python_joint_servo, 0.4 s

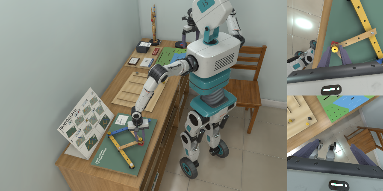R joints 109 37 -89 105 -72 98 -111, 417 -143 331, 0 0 -100, 0 -100 0, 128. L joints 37 126 -112 102 -48 26 95, 5 630 66, 0 -1 -100, 44 90 -1, 33. Torso joints 394. Base. Camera -918 1071 1344, 66 -36 -66, -53 -84 -8
right.servo_j([1.897, 0.653, -1.549, 1.837, -1.261, 1.712, -1.932])
right.gripper.move(0.128)
left.servo_j([0.651, 2.206, -1.947, 1.778, -0.833, 0.462, 1.663])
left.gripper.move(0.033)
torso.move(0.394)
base.move(0.000, 0.000, 0.000)

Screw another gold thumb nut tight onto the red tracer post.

right.servo_j([1.897, 0.653, -1.549, 1.838, -1.260, 1.712, -1.932])
left.servo_j([0.512, 2.178, -1.911, 1.783, -0.609, 0.395, 2.115])
left.gripper.move(0.019)
